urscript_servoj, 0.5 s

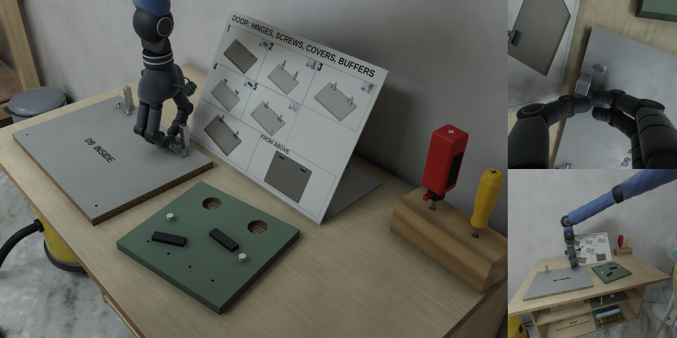R joints 85 22 -112 88 -66 -4 -9, 786 -78 36, 0 -1 -100, -96 27 0, 0, tips 0 -13 158, 15 9 160, -15 10 160. Torso joints 878. Base. Camera -70 -589 662, 76 28 -59, 33 -94 -1
servoj([1.4872, 0.3915, -1.9591, 1.5308, -1.1552, -0.0697, -0.1597])
rq_move(255)
set_thumb([0.000, -0.013, 0.158])
set_index([0.015, 0.009, 0.160])
set_middle([-0.015, 0.010, 0.160])
set_torso([0.878])
set_base([0.000, 0.000, 0.0000])

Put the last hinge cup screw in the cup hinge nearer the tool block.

servoj([1.4810, 0.3921, -1.9609, 1.5279, -1.1489, -0.0757, -0.1624])
set_index([0.015, 0.008, 0.160])
